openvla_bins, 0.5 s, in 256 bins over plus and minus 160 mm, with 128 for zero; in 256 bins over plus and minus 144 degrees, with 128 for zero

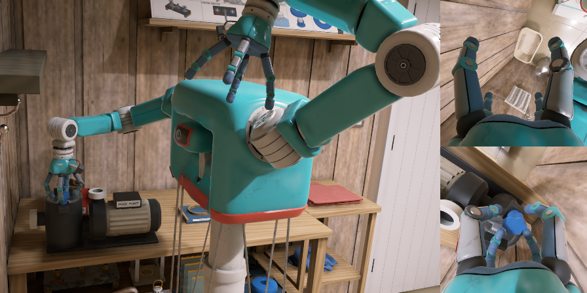R -495 153 1366, -6 97 24, -99 -3 -16, 54, tips 0 -34 123, 33 0 123, 0 34 123, -33 0 123. L 17 -100 739, -37 93 -7, 5 9 99, 126, tips 0 73 123, 73 0 123, 0 -73 123, -73 0 123. Base. Camera 709, 6 -97 -23

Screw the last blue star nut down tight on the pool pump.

128 128 128 131 73 114 109 128 128 128 128 128 128 128 128 128 128 128 128 128 128 128 128 128 128 255 128 128 128 128 128 128 128 128 128 128 128 128 128 128 128
